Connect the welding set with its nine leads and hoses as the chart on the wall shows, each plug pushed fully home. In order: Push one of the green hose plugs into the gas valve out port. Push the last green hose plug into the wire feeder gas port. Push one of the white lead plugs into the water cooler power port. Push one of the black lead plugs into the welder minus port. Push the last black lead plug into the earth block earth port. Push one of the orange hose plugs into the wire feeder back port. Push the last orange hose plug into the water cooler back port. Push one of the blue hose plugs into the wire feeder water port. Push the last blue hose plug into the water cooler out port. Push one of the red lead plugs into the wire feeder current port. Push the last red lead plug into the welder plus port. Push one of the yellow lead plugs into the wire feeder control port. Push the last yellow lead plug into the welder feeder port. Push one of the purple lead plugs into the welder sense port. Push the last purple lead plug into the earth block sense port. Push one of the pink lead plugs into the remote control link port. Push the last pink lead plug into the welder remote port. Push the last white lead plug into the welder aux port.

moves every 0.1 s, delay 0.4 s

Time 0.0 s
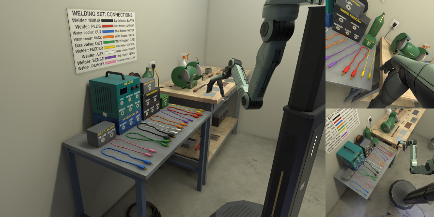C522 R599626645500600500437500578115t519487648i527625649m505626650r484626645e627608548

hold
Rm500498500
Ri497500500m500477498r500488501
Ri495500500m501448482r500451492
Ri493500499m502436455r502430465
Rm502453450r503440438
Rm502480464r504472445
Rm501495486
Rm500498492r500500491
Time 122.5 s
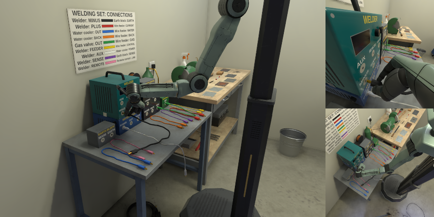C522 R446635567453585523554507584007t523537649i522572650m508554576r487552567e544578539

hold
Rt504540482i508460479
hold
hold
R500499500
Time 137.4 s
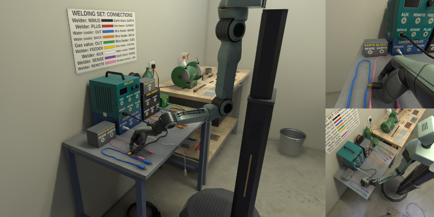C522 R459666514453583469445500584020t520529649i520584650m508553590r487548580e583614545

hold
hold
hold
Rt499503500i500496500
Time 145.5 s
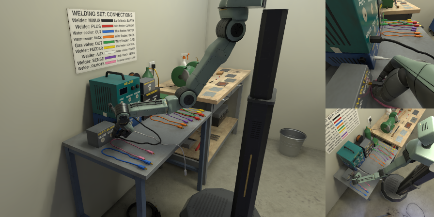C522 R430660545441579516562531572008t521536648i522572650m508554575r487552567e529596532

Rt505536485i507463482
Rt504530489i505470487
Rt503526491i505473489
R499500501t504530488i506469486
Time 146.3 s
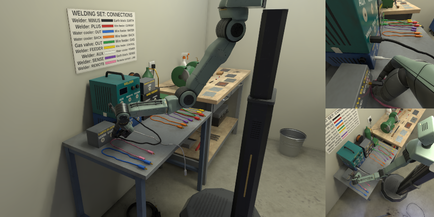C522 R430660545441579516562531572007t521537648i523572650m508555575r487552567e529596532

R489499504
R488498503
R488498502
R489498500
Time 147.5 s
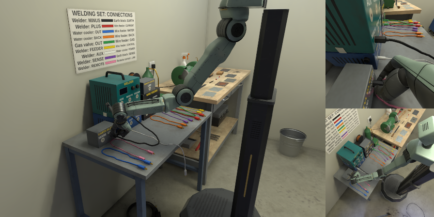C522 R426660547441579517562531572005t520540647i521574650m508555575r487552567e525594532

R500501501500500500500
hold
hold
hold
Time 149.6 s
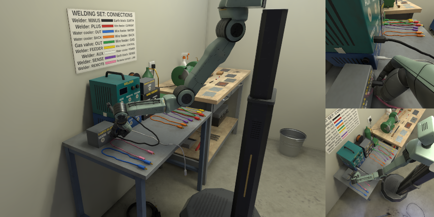C522 R427660547441579516562532572006t522538648i525573651m508554575r487552567e527595532

Rt500499500i499501500
Rt500499500
Rt500497500i499502499m500499501r500500501
Rt500494500i499507499m500498505r500498504
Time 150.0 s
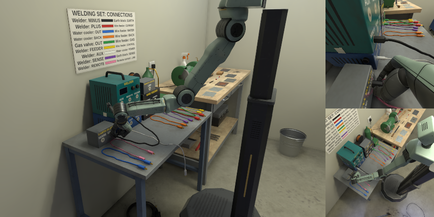C522 R427660547441579516562532572010t521536648i521575651m508554574r487553566e526595532

Rt499494500i498509499m500499504r500498506
Rt499497500i499505500m500499508r500499506
Ri500501500m500500507r500499507
R502497500m499500507r500499506
R504493499i500499500m499500506r500498505
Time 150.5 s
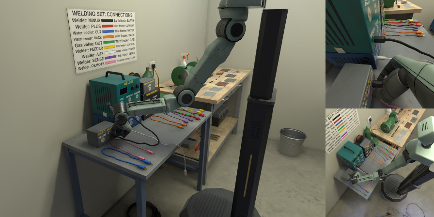C522 R427660547441579516562532572017t520531648i520582650m508553578r487551570e526595532

R508487495i500499500r500498503
R512480491r500499502
R515471485m500501502
R516465480500499500500
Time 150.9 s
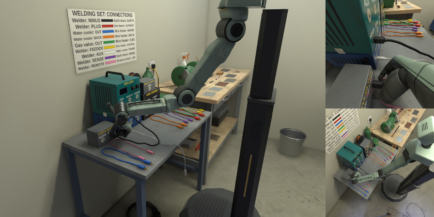C522 R428659546441579516562532572019t520530648i520583650m508552586r487549578e528596532

R519467478501495499500
R522471477501490497500
R525481480502484496500
R528489483502478495500
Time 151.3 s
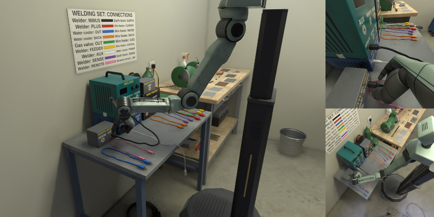C522 R434647540440579515561532572019t520530648i520583650m508552589r487548580e533599530

R530496484503474494500
R530500486504472494500
R529503488504471494500
R527504490504471495500
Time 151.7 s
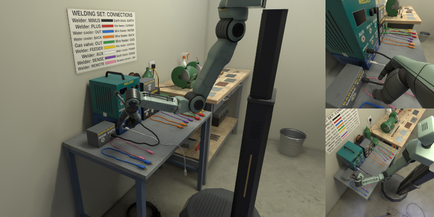C522 R444638530443582503544527585019t520530648i520583650m508553590r487548580e544604530

R522506493505474496500
R516507497504479497500
R510506499503485498500
R505504501502490499500
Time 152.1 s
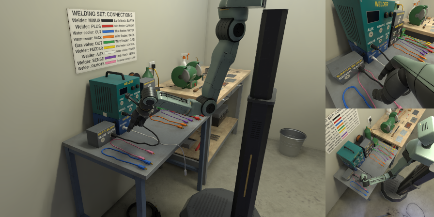C522 R457638523453587485506520598019t520530648i520583650m508553590r487548580e561611535

R502503501
hold
R500500500500500500500
hold
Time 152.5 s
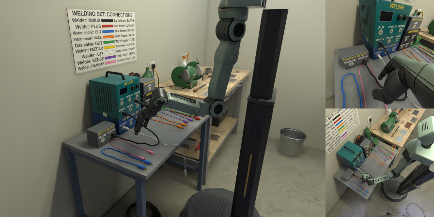C522 R463641522461590479482515597019t520530648i520583650m508553590r487548580e569612539

hold
Rt500499501i500501501
Rt500490502i499512502
Rt499475503i499525502
Rt500464499i500535498
Rt500468497i500528497
Ri501517496
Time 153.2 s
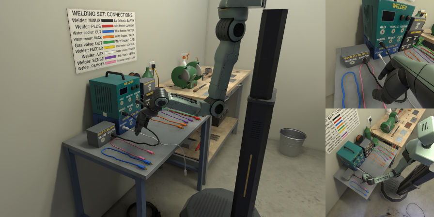C522 R463641522461590479481515597023t520527649i520586651m508553590r487548580e570613539

hold
Ri500502499
hold
Rt500506501i499499500
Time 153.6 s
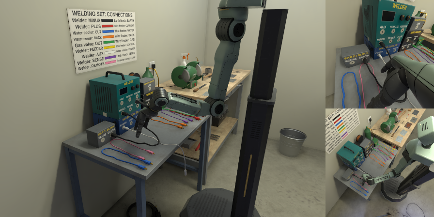C522 R463641522461590479481515597079t519490648i520623649m508553590r487548580e570613539

R501499503500497499500t500509501i499496500
R501498508501493499500t500511501i500494500
R502496514503487499500t500511500i500494499
R503495519505481499500t500511500
R504493523506477499500t500511500
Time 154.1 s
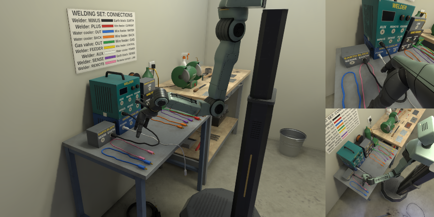C522 R463641522462590479481515597075t519491648i519618651m508553590r487548580e570613539

R504492525506475499500t500509497i500498499
R503492526506474500500t500510490i500493500
R503493526506474501500t501508488i500490496
R504493527506475501500t500501497i500489490
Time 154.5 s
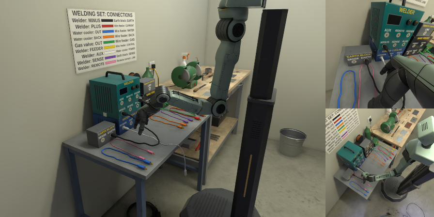C522 R464640529469592476459510591057t520505649i519609651m508553590r487548580e577614543

R506494527506476502500t500500499i500496494
R508495528506477502500t500501497i501497492
R513497531506479502500t500507494i500501506m500500499
R517498533505481503500t500501497i500504505
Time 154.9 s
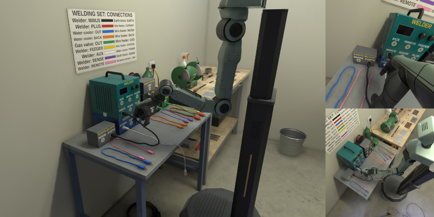C522 R467636540480594474427504568040t520518639i520600648m508553590r487548580e584614546

R520501534504483503500t500501500i500498498
R523502534504485502500t500505500i501488493m500499498r500500498
R523503534504486502500t501515498i502480492m500500496r500500496
R523504534503486502500t502519496i503481495m500500496
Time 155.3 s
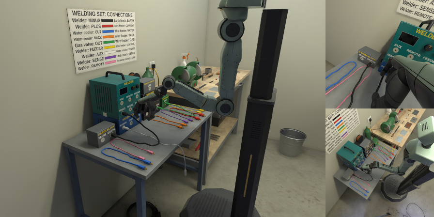C522 R472634554486596476408497540036t520520636i520597645m508553589r487548580e589614545

R524504535503486502500t500493501i499508500m500500502r500500502
R525503535503486502500t500493502i499508501m500500502r500500501
R527504534503486501500t500496496i500504494m500500503r500500503
R530506533503485501500t501502492i501498491m500500502
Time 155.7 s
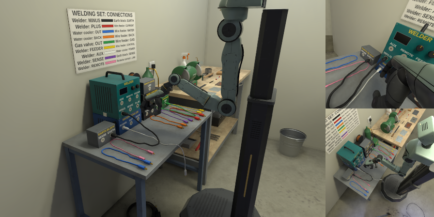C522 R482635568488597478402491517019t521529635i522582639m508553586r487549577e591614542

R535507530502485502500t501498493i501503493
R542509527502484502500t499492502i499508502
R545513521502485502500t498492505i498508506
R542518514502487501500
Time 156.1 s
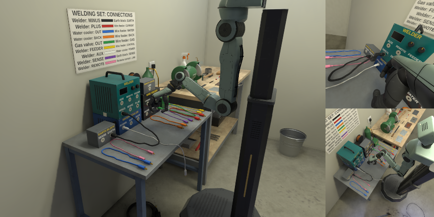C522 R495637583488597480401487495022t521528633i522585635m508553588r487548579e587614543

R533523507502490500500t498497503
R522526503501494499500
R512524501500497498500
R505518500500498498500t501500500
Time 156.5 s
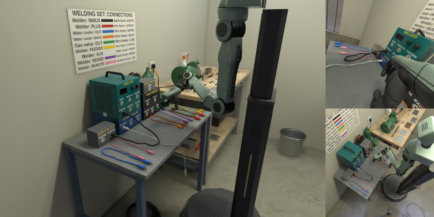C522 R513642593487597480406482473033t521521633i521593636m508552590r487548579e585614543

R501511500
Rt501500500
R500501500
hold
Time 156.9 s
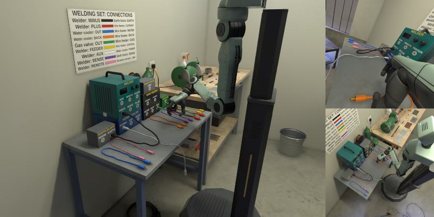C522 R522652595488597480408481465035t519519635i520594637m508552590r487548579e586614542

hold
hold
R500508497
R501517495
